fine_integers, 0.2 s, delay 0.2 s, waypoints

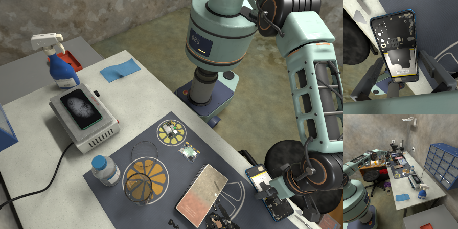R 484 616 12, 0 0 -100, 94 -33 0, 80. Camera 805 465 579, -40 -37 -84, -74 66 7
48419,61612,1230,25628,18115,-13,8000

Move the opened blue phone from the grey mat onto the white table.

48368,61615,893,25642,18130,-30,6400
